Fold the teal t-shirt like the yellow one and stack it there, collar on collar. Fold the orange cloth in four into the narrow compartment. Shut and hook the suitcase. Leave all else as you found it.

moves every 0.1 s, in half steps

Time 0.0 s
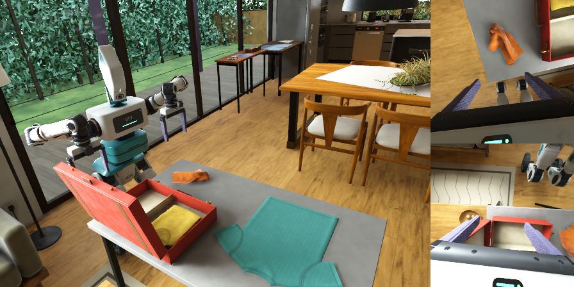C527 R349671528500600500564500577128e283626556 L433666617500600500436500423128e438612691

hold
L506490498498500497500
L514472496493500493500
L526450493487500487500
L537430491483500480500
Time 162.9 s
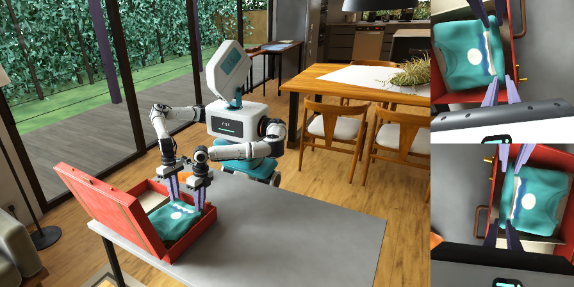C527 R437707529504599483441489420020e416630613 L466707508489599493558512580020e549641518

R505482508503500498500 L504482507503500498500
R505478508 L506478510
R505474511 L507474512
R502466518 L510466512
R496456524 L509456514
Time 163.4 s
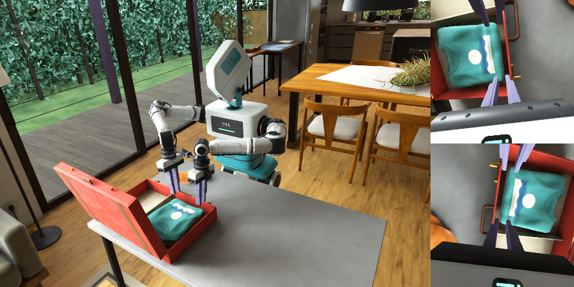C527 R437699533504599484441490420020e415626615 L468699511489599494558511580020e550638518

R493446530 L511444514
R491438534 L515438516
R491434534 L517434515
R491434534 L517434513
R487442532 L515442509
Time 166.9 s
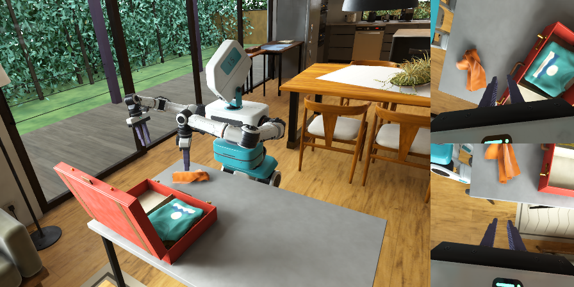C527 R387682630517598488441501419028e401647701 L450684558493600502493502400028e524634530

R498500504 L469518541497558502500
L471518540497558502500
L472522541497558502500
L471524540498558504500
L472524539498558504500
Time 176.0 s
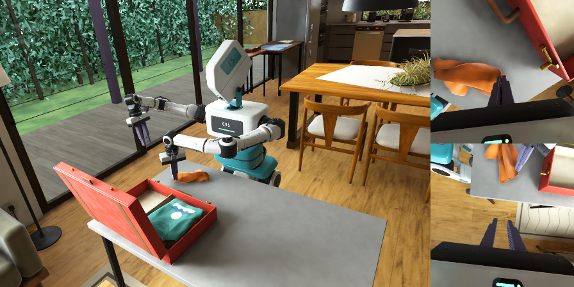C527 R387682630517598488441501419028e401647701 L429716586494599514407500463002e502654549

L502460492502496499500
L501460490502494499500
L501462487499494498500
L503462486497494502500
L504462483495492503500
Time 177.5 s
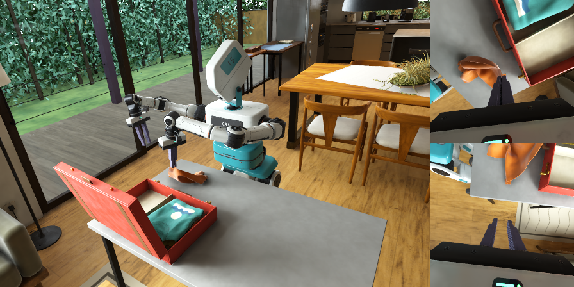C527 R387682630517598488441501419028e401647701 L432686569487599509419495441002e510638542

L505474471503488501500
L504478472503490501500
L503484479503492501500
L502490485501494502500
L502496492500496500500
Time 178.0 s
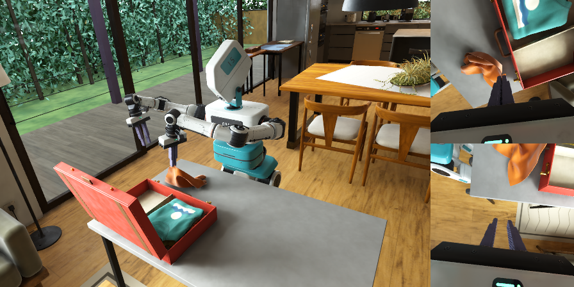C527 R387682630517598488441501419028e401647701 L433681563486599510424495435002e513636539

hold
hold
L500500500
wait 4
R505500497502506499500
R509500492504514500500 L502502499501498502500
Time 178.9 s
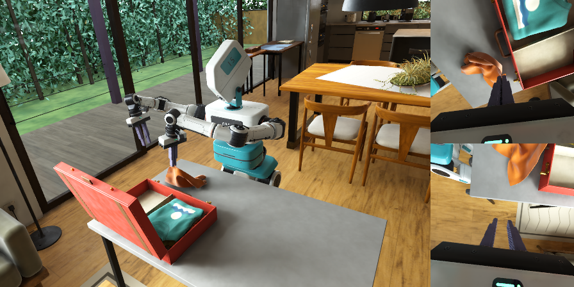C527 R387682630517598489439501421028e401647701 L433681563486599510424496435002e513636539

R512502485506522501500 L503502498
R517504482506526501500 L505502497
R521506480507530500500 L505504497
R521508477507534500500e498486494 L507504496501498502500
R525512475507534500500 L507504496
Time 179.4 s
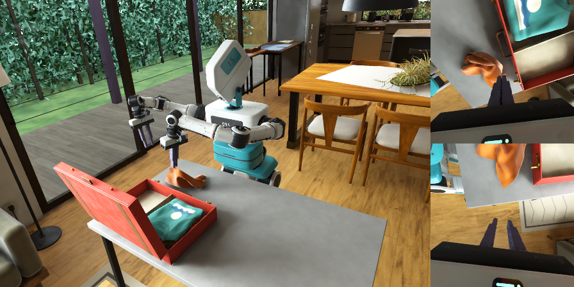C527 R392683625514599491421505439028e400645698 L435682562485598510425495434002e515637537

R525512475507534500500 L508504497503498501500
R523514476507532500500 L508504497
R523516476506532501500 L507504496501498502500
R524518478506532501500 L505504497501498502500
R523518476504530502500 L505504497
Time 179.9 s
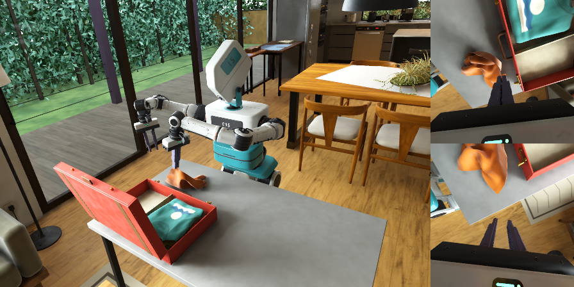C527 R399687618510599494406507467028e399641694 L437683561483598511427495432002e517638534

R523520476504528502500 L508504497501498502500
R523522476506528501500 L508504497501496502500
R523522476503528501500 L507504496
R523522476503526501500e497482481 L505504497502498499500
R523522476504526502500 L505504497503498501500
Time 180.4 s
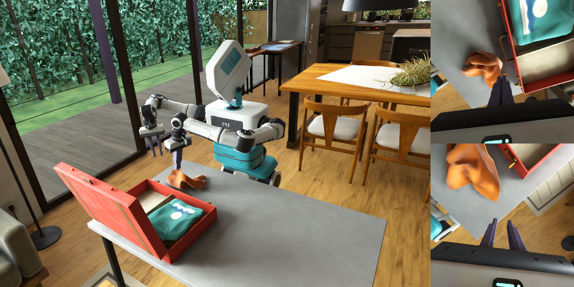C527 R405694612507600496400506494028e397637689 L438685561483598512428496431002e519639532

R523522476504526502500 L507504496
R523528476504524502500 L507504496501498502500
R523532476502522503500 L507504496
R525536475501522502500 L508504497501498502500
R525540475501522502500 L506504498
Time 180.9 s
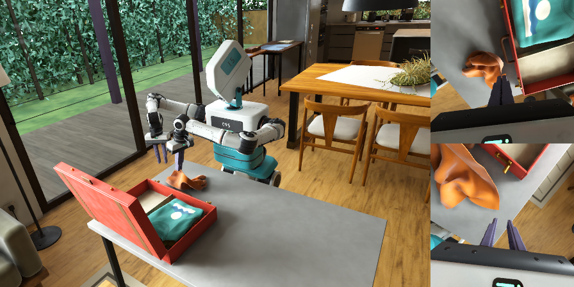C527 R412702605503600498402503517028e396634680 L440686560481597513429495429002e522641530

R523544476502520503500 L505504497
R523544476502520503500 L507504496503498501500
R521542477501518502500 L507504496
R518538479501514502500e496494467 L505502497
R515530486500510500500e499494472 L503502498500498500500
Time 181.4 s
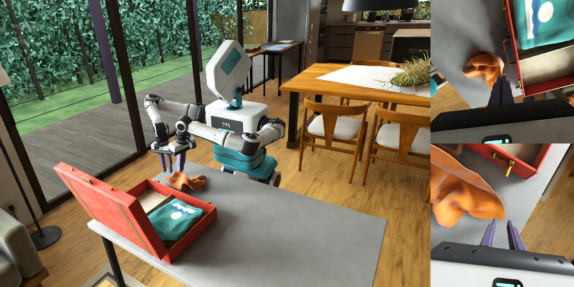C527 R418714599501600500406500534028e395632669 L442687559480597514430496428002e524642528

R510522489500508500500
R506512494 L502502499
hold
R500498500498500501500
hold
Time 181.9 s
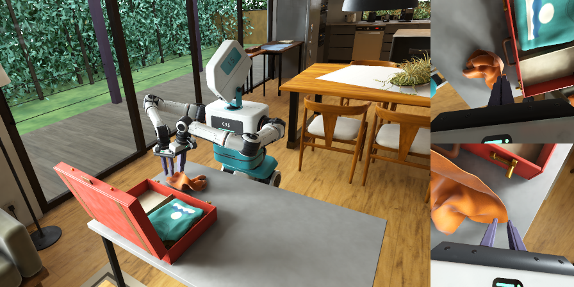C527 R419716597500600500407500538028e395632666 L442687559480597514431496428002e525642528

R500500500
hold
R500506496500498500500
R499516491500496500500
R498520489500496500500
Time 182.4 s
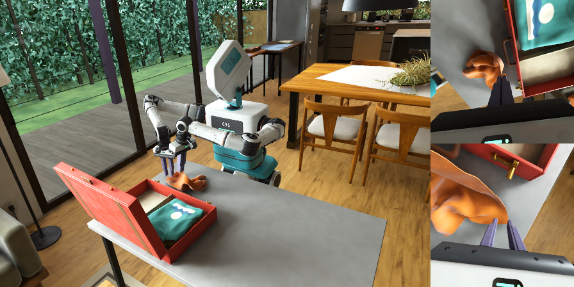C527 R419718596500600500407500537028e394632665 L442687559480597514431496428002e525642528

R498520494500496500500
R500514496500496500500
hold
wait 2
R500500500
R500502500
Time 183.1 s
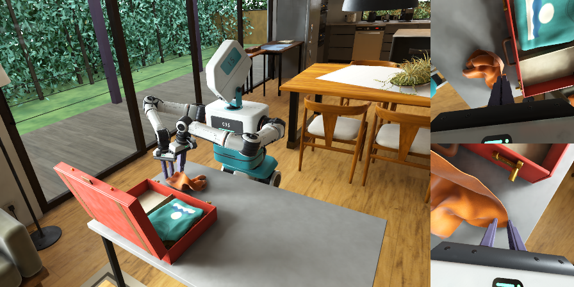C527 R419721595500600500406500534028e394633663 L442687559480597514431496428002e525642528

hold
R500504500
hold
hold
hold
R500504500
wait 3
R500504500500500500497
hold
hold
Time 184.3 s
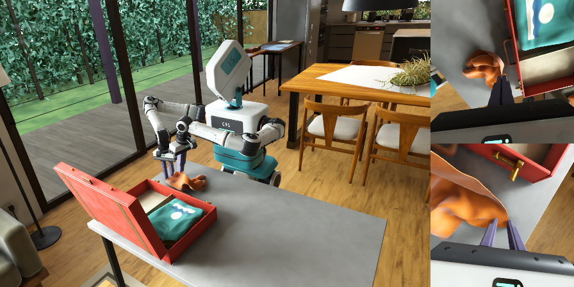C527 R419722595500600500406500534028e394633663 L442687559480597514431496428002e525642528

R500502500500500500496
R501504502500500500497
hold
R500504500500500500497
hold
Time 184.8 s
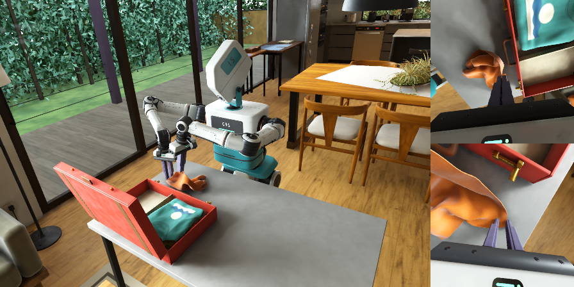C527 R419722595500600500406500534020e394633663 L442687559480597514431496428002e525642528

R500504500502500499497
hold
R499504503500500500497
hold
R498504501500500500497
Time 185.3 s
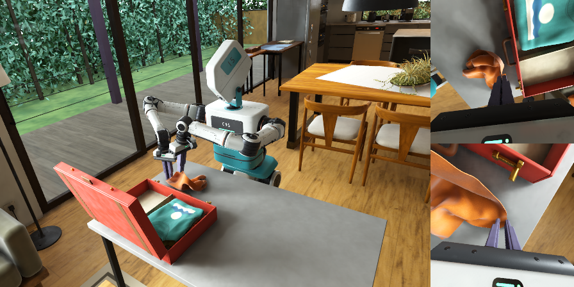C527 R419722595500600500406500534014e394634663 L442687559480597514431496428002e525642528

hold
R500504500500500500497
hold
R500504500500500500497
hold
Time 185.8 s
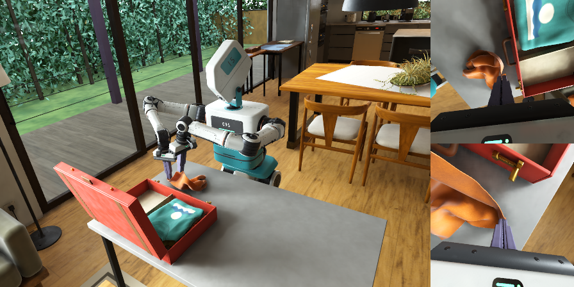C527 R419722595500600500406500534000e394634663 L442687559480597514431496428002e525642528

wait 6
R501506502
hold
hold
hold
R501504502
hold
hold
hold
hold
R500506500
hold
hold
R501504502
hold
hold
hold
hold
R500506500
hold
hold
R499504503
hold
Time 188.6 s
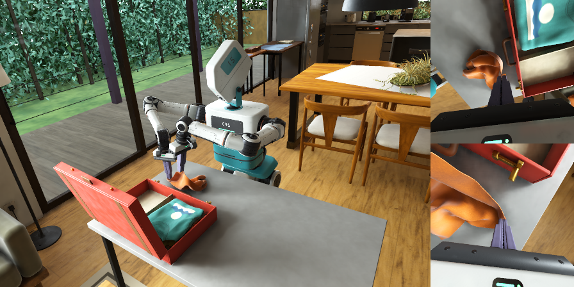C527 R419722595500600500406500534000e394634663 L442687559480597514431496428002e525642528

hold
hold
R500506500
hold
hold
R501504502
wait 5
R500506500
hold
hold
R501504502
hold
hold
hold
R501494502502502499500
R499484503
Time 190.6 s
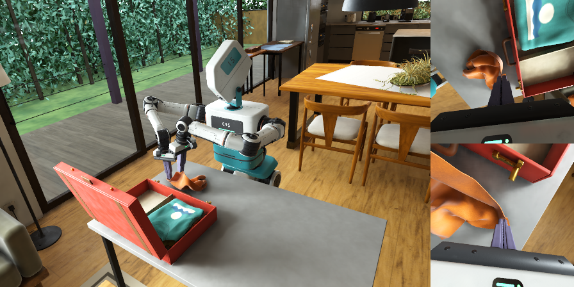C527 R419721595500600500406500535000e394633663 L442687559480597514431496428002e525642528

R498480501
R498482501
hold
hold
hold
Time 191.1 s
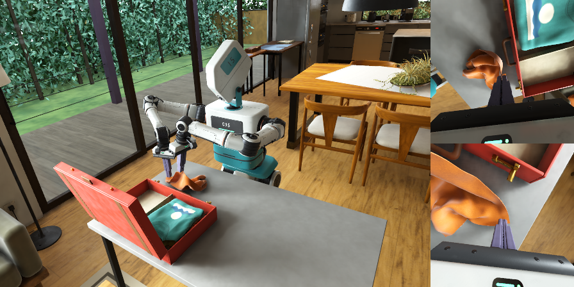C527 R419718596500600500406500535000e394633664 L442687559480597514431496428002e525642528

R497496499499500503540 L500508500
R497492499499498503500 L499516498
L498524497
R500498500 L498532497
L496540498
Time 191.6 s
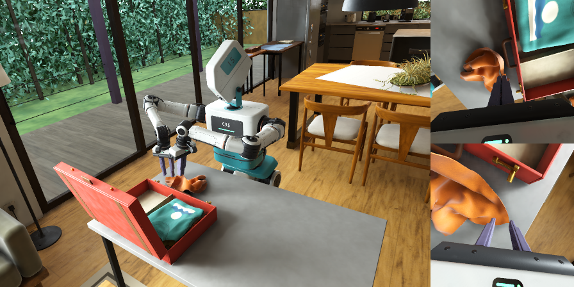C527 R419716596499600500406499534040e394632664 L442693558480597514431496428002e525645527

L498542497
L498538497
L498534497
L498528497
L498518497
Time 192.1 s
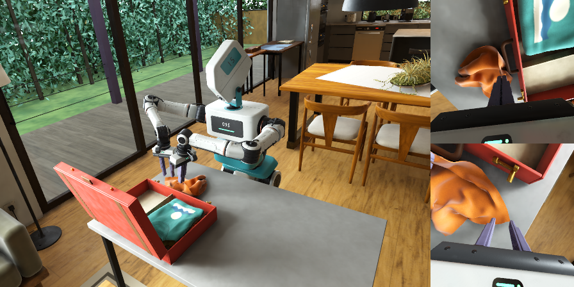C527 R419716595499600500406499534040e394632664 L441702557480597514431496428002e526650526

L499508498
hold
hold
R499508491500512500500
R499516484499524498500
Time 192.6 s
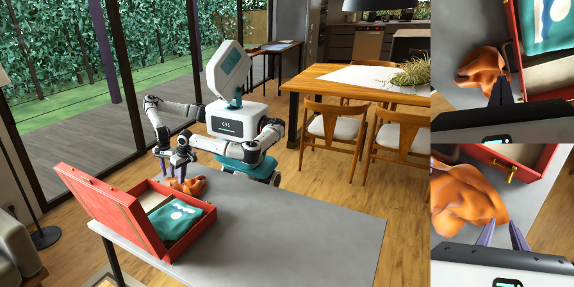C527 R419718594499600500408500540040e394632663 L441703557480597513431496428002e526650526

R498520485499522498500
R499520491500514500500
R500512496500508500500
hold
hold
hold
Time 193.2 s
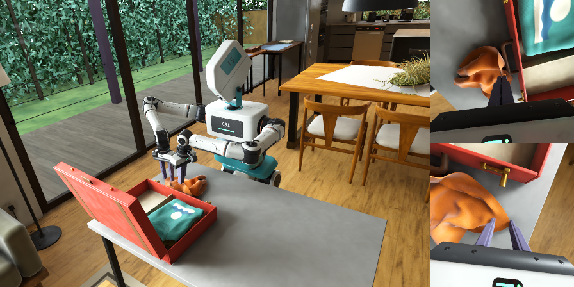C527 R418721592500600500413500549040e394633661 L441703557480597514431496428002e526650526

R500502500 L500502500
R500504500
hold
R501502502
R500502500
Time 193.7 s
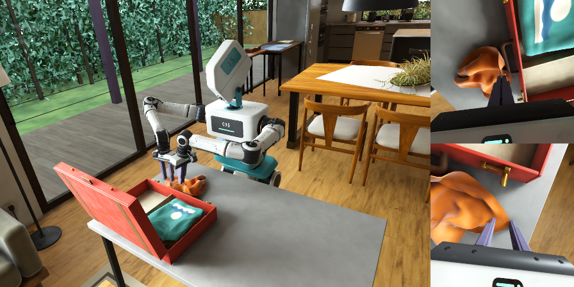C527 R418721593500600500413500549040e394633661 L441703557480597514431496428002e526651526

R500504500
hold
hold
R500504500 L500500500
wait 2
R500504500500500500497
R500504500500500500496
R500504500500500500508
hold
R500506500500500500497
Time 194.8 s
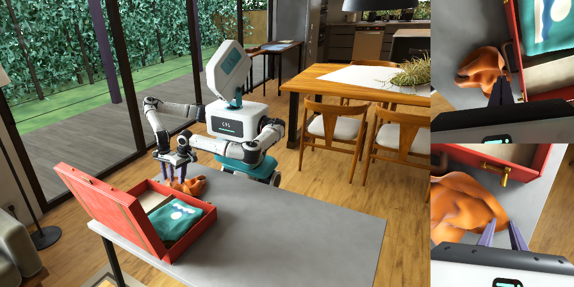C527 R418722592500600500413500549036e394634661 L441703557480597514431496428002e526650526

hold
R500504500
hold
hold
R501504502502500499497
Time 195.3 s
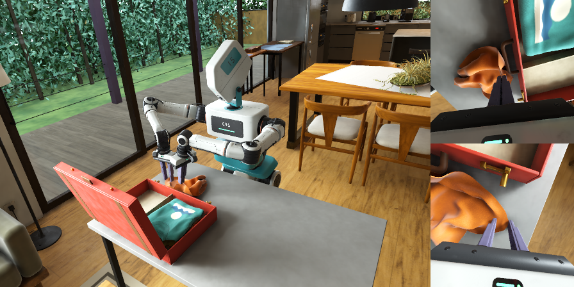C527 R418722592500600500413500549033e394634660 L441703557480597514431496428002e526651526

hold
R498506501500500500497
hold
R501506502500500500497
hold
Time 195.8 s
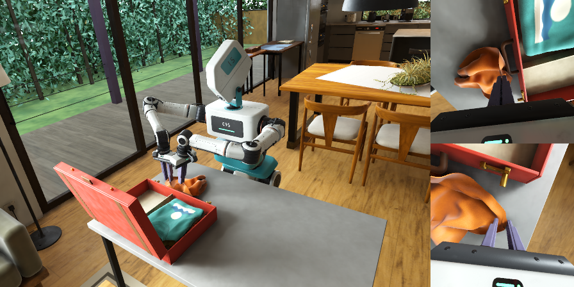C527 R418722592500600500413500549024e394634660 L441703557480597514431496428002e526650526

R501504502500500500497
hold
R498506501502500499497
hold
R500506500500500500497
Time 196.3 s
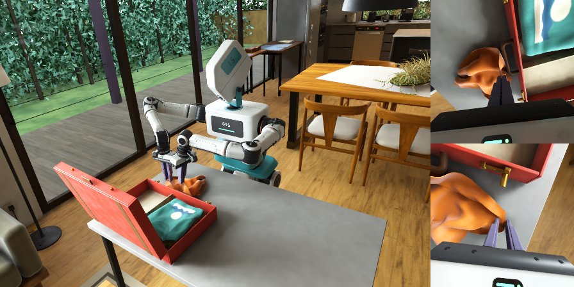C527 R418722592500600500413500549019e394634660 L441703557480597514431496428002e526650526

hold
R499504503500500500497
hold
R498506501500500500497
hold
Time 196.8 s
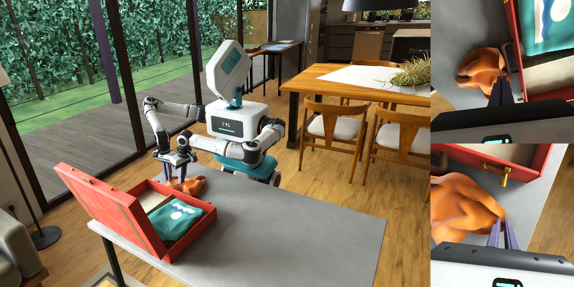C527 R418722592500600500413500549011e394634661 L441703557480597514431496428002e526650526

R500506500502500499497
hold
R501506502500500500497
hold
hold
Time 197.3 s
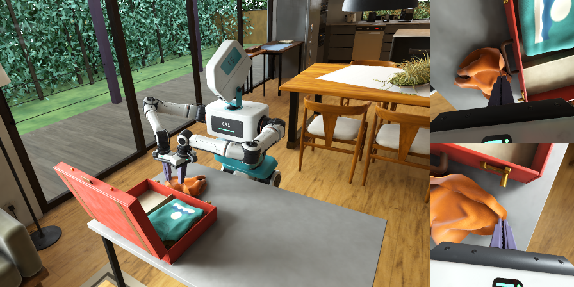C527 R418722592500600500413500549002e394634661 L441703557480597514431496428002e526650526

hold
hold
hold
R501504502
hold
hold
R498506501
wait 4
R501504502
hold
hold
R500496500499496498497 L502492499501500502500
R500486500498490497500 L504484500
R500472500497486495500 L509476499501498502500
R501464497496482493504 L511470498501498502500
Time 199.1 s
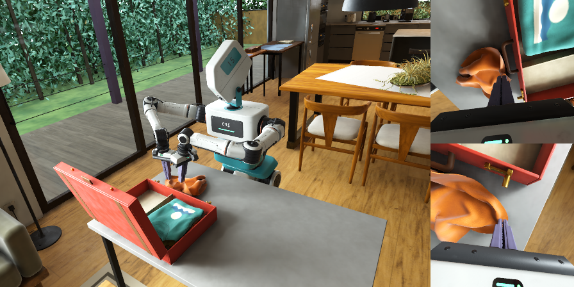C527 R418718592502600498410503543002e394634663 L442700557479597514431495427002e527649526

R502458496496478493500 L513464499503498501500
R502454496493476493500 L515462498504496502500
R504452495493476493500 L517462497
R504452495494474494500 L518464498503498501500
R506454494492474495500 L518462495503496501500
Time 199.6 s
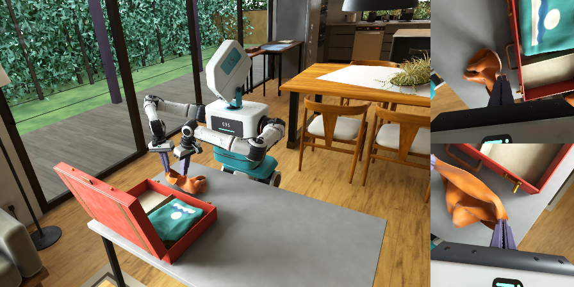C527 R419706591510599494403511521002e394633668 L447690556477596516433496426002e531645524

R507454493491476494500 L518462495503496501500
R509454492491476494500 L521464496503498501500
R508454490492476495500e506484501 L521464496501498502500
R510454489492476495500 L521464496503496501500
R512454490492476495500 L523464495503496501500
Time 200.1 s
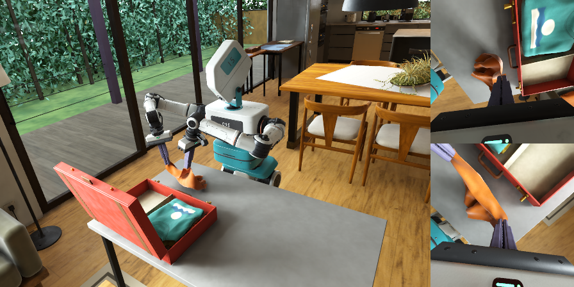C527 R422693589517598489401516497002e395630670 L452679555475595517436497423002e536641522

R511456488491476496500 L523466495503498501500
R513456487491476496500 L523466495503498501500
R513456487491476496500 L523464495501498502500
R514456489491476496500 L525464494501496502500
R514456489489476497500 L525466494503496501500
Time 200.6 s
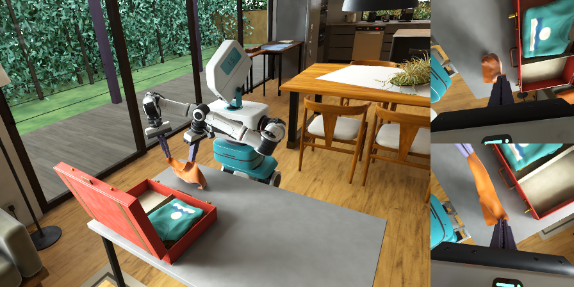C527 R425680586523596485406518473002e396628668 L459669554473595518438497422002e542637521

R514456489489476497500 L525466494503498501500
R514454489488478496500 L525466494503498501500
R514454489488478496500 L524466497503498501500
R514456489489480497500 L523466495501498502500
R515456490489480497500e506484494 L525466494501498502500
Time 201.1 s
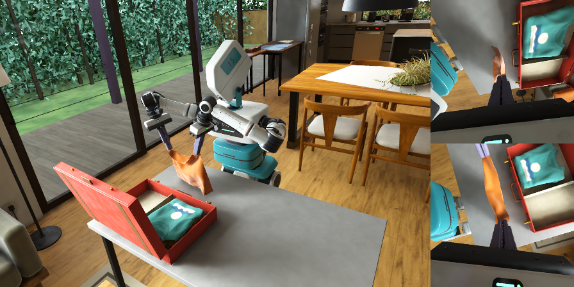C527 R429667583530593480414517451002e396627667 L466660553471594520440498420002e547634520

R515456490489480497500 L525466494503498501500
R517456489489480497500 L526468496503498501500
R518458491487480499500 L525468494503498501500
R516456492487480499500 L526466493503498501500
R517456494487480499500 L526466496504498502500
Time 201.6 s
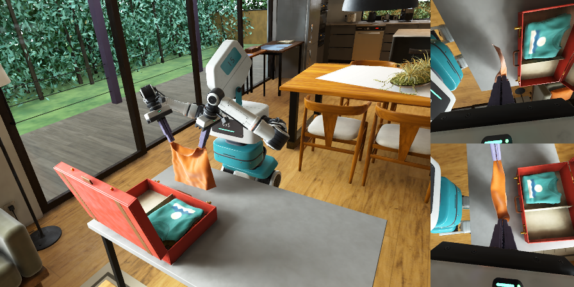C527 R434655580536590476426511434002e398623665 L473650551469593521441499419002e553631520

R518456491487480499500 L526468496e527480502
R520456490487482499500 L527468495501498502500e534472505
R519458493486482497500 L527468495501496502500e531478504
R519462493489484497500 L525472494503498501500
R517466494490486499500 L520474494503500501500
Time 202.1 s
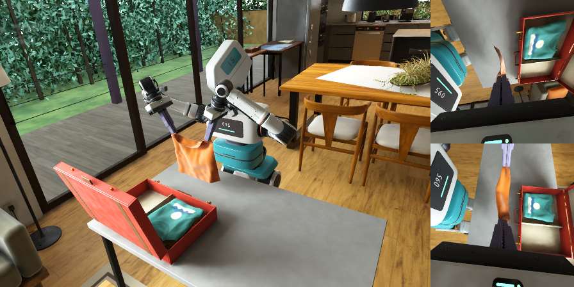C527 R439643578542586472439504421002e399621662 L480642550467592522443500418002e560626520

R513472494492490498500 L516480495
R508480497494492499500 L513486499501498502500e517488504
L507492500e515490502
R502498499
hold
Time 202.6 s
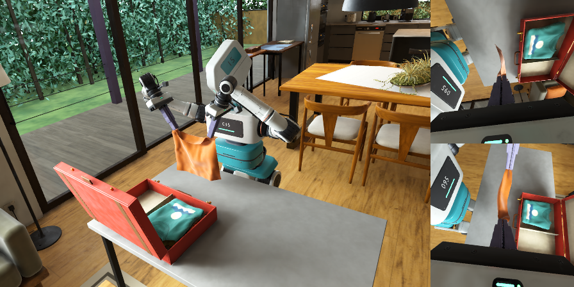C527 R441639577544585471444501417002e399620660 L483638549466591523443500418002e563624521

hold
R500500500
hold
hold
hold
